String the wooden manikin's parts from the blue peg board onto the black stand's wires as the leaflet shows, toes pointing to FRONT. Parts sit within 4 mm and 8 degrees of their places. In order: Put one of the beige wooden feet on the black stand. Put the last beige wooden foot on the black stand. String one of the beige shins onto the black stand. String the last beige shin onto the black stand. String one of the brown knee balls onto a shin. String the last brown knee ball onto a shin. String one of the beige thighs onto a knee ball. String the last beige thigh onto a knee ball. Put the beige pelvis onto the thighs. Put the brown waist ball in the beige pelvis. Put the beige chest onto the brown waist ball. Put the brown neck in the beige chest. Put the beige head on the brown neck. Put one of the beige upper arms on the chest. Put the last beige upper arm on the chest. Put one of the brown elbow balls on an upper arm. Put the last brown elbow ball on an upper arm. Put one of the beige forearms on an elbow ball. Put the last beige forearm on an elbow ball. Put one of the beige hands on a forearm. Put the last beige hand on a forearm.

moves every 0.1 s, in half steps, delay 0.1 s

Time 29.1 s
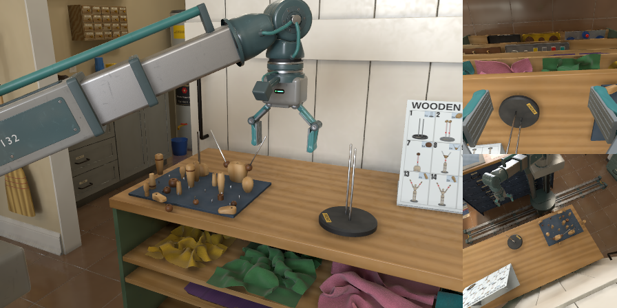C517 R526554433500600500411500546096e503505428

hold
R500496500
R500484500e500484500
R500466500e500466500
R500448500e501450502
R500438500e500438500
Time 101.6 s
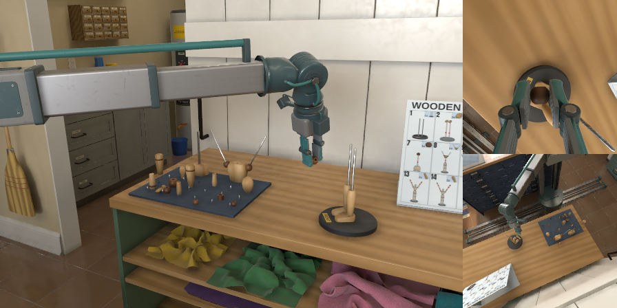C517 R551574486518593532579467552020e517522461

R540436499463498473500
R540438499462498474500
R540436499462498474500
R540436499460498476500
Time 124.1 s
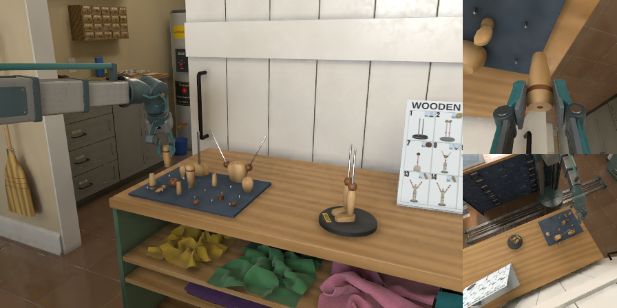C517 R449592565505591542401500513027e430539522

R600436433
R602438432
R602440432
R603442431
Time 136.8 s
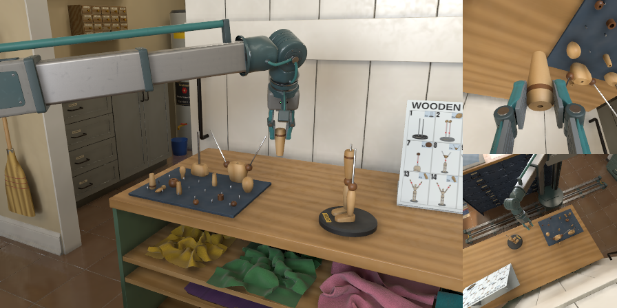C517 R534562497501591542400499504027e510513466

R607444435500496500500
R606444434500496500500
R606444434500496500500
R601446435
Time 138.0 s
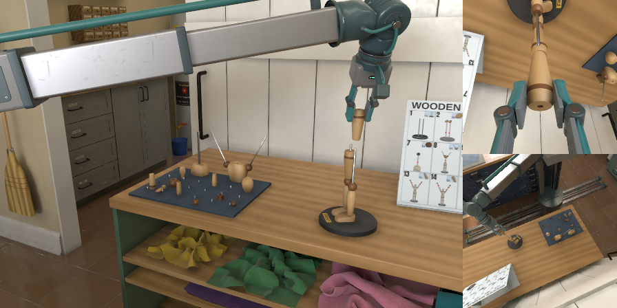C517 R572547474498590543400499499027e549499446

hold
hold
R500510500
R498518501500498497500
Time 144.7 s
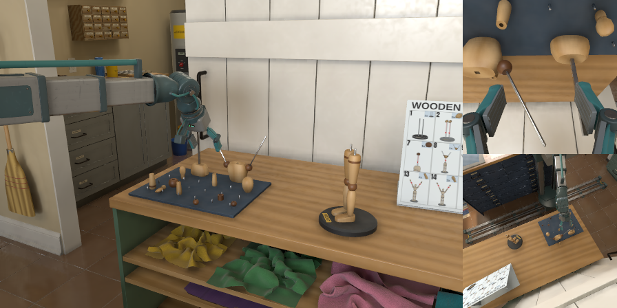C517 R479587552522586547409500542073e450536508

R459530545502506499500
R477536539
R495546535
R508552532
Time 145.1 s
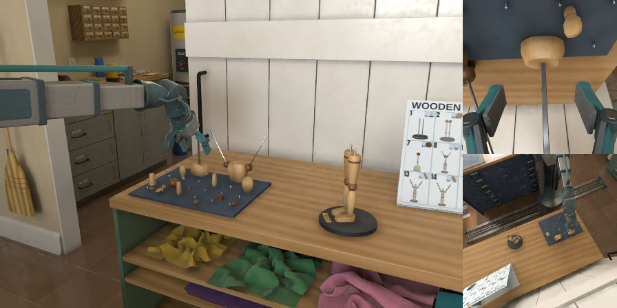C517 R472592560524585547411500546073e441541515

R512548528
R511536520
R504518512
R501508504
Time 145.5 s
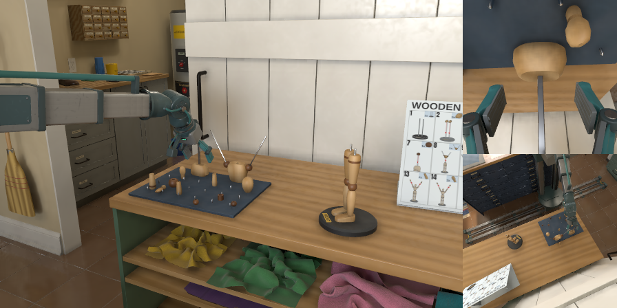C517 R474600565524585547411500546073e443548520

hold
hold
hold
R500518500
R500536500
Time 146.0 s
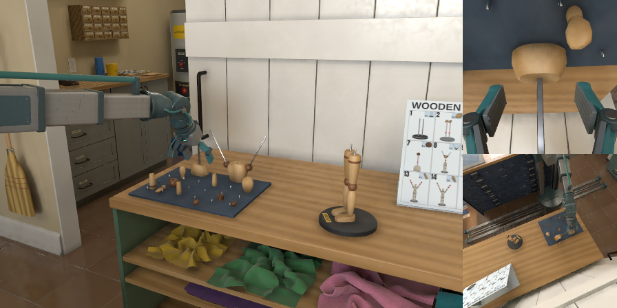C517 R474601565524585547411500545073e443549520

R500552500
R500554500
R500542500
hold
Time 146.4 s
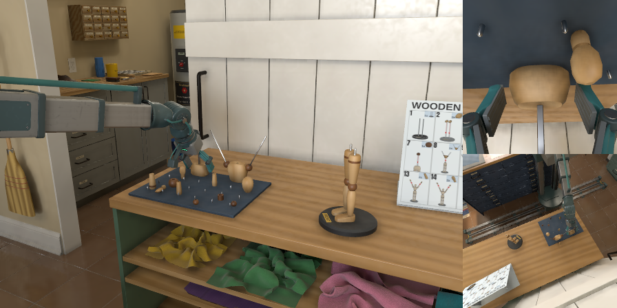C517 R474609565524585547411500545073e443555520

R500508500
hold
R500502500500502500460
R500500500500502500460
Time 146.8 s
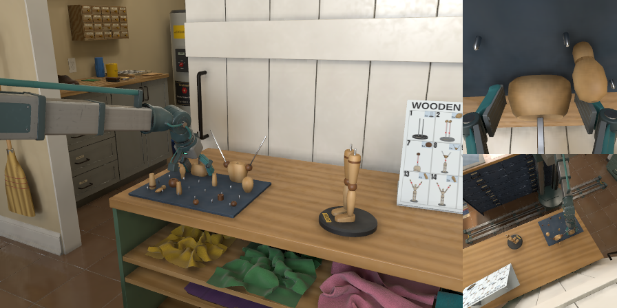C517 R474611565524585547411500545073e443558521

R500500500500500500460
R500500500500500500460
R500500500500500500490
R500500500500500500490
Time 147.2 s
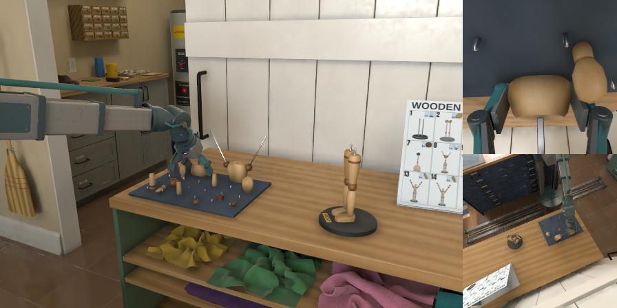C517 R474611565524585547411500546062e443558521

R500500500500500500490
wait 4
R502486499
R502472496
R509460480500506500500
R519454459500510503500
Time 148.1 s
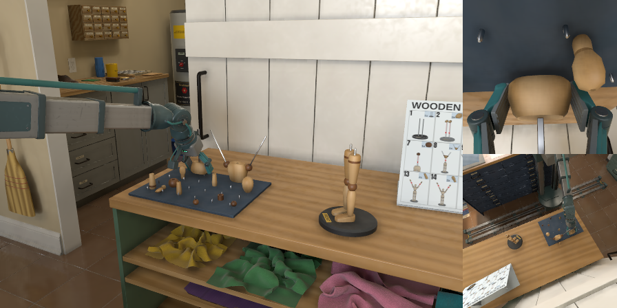C517 R474608565524585547411500546062e443556520

R532444434498518504500
R542434415498524504500
R549426405495528504500
R552424402495528504500
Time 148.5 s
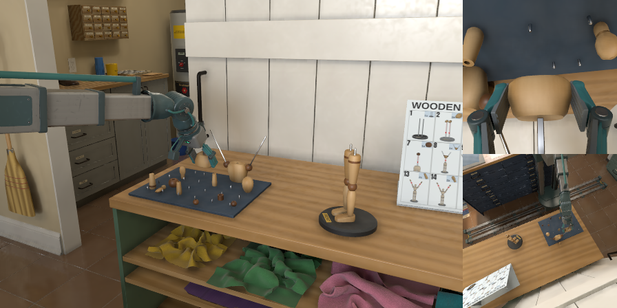C517 R480598553528586543417499556062e445548513

R559426404497528502500
R566430404497530502500
R575434407496530501500
R583440411496530501500
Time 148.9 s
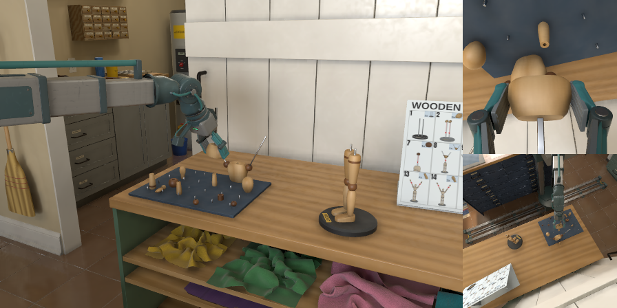C517 R490586536533587536428498569062e451536501

R591446415497530500500
R599450419498530501500
R603456423498530501500
R606458428497530500500
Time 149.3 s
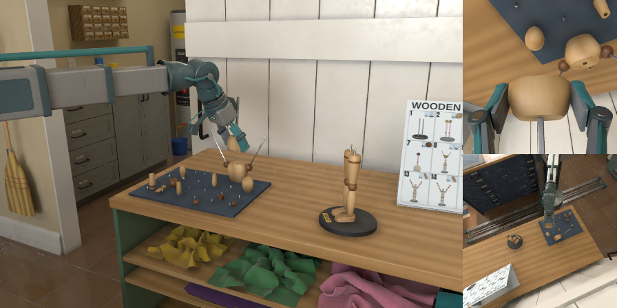C517 R506576521538588529441499581062e462527493

R609460428499530498500
R610462430499528498500
R610462430500528497500
R610462430500528497500
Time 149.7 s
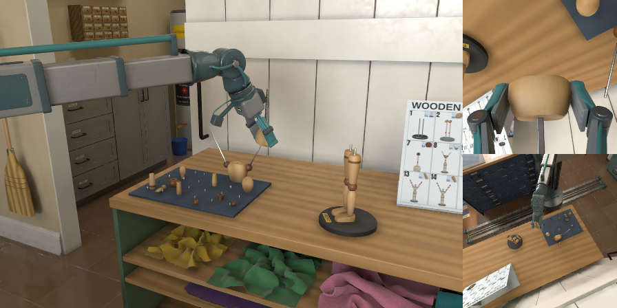C517 R525569509542588521457499590062e477521486

R609462428499530496500
R609462428499530496500
R609460428499530496500
R609460428502528496500
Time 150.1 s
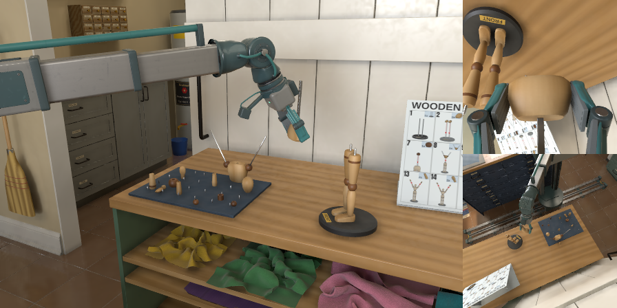C517 R545563497547587513473500596062e493516480

R609460428502528496500
R608464430501528494500
R595468440501524494500
R578476451501520494500
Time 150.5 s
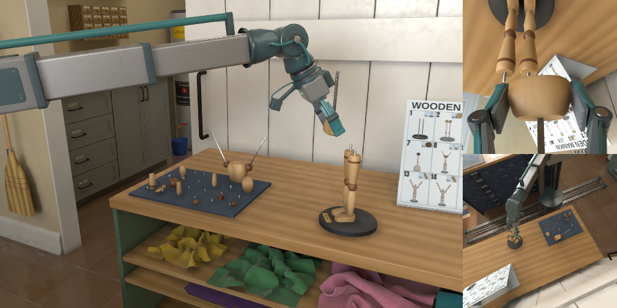C517 R564556484550586505490500599062e510510474

R549496469500514497500
R528518480
R509532493
R503532498
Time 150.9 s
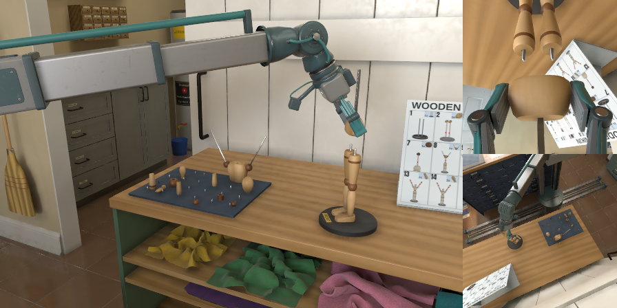C517 R572556479552585502498499600062e519509470

R500522500
hold
hold
hold
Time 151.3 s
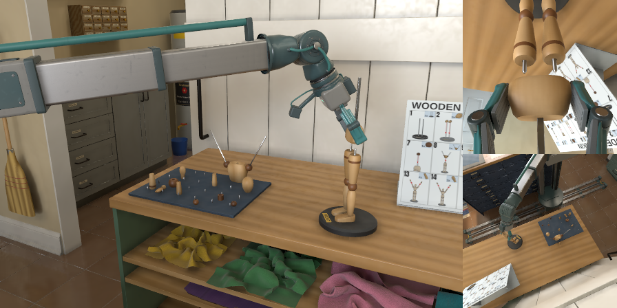C517 R573560478552585502498500600062e519513470

R498508501500502497500
R497516502
R497520502
R498516501499502498500
R500514500
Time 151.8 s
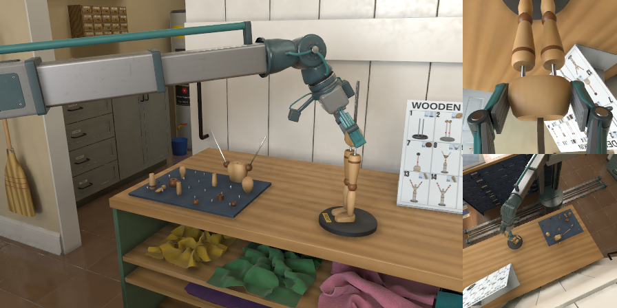C517 R572562479553585501499499600062e518515470

R500514500
R500514500
R500514500
R500514500
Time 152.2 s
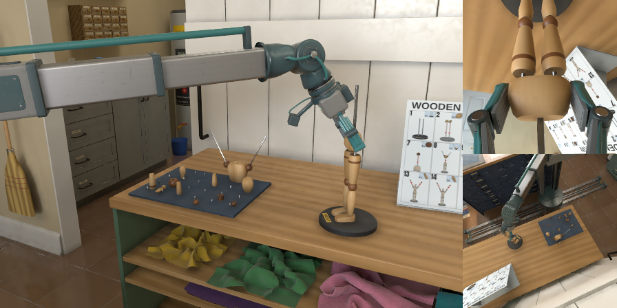C517 R572564479554584500499500600062e518518471

R500512500
hold
hold
hold
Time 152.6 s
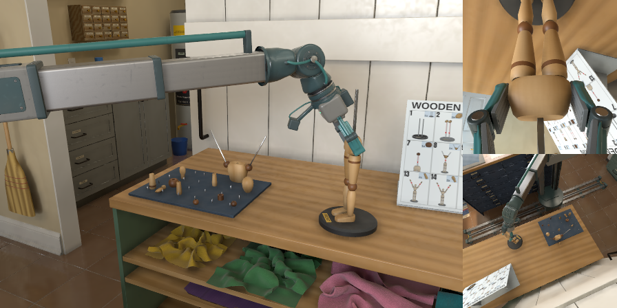C517 R572566479553585500499500600062e518520471

R500500500500500500510
R500500500500500500509
hold
hold
hold
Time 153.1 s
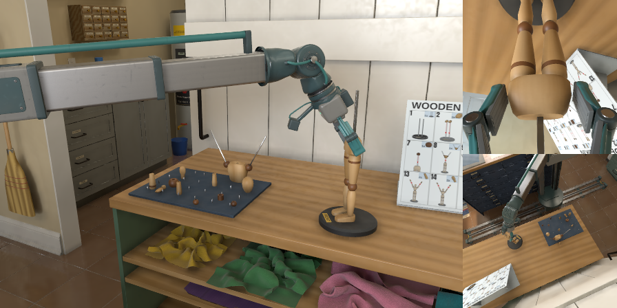C517 R572566479553585500499500600071e518520471

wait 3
R483492501
R464486503
R433484512500496500500
R410492525500490503500
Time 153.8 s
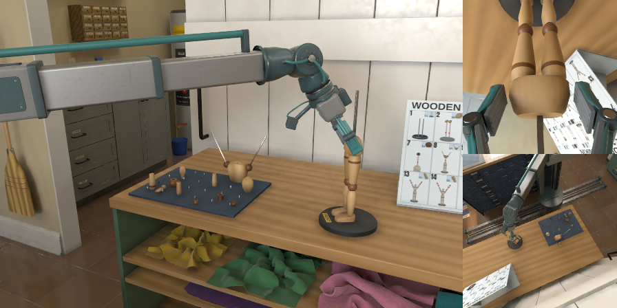C517 R570565479553585500499500600071e516519471

R392508545500484503500
R385522558498480504500
R381532566498478504500
R381536566498478504500
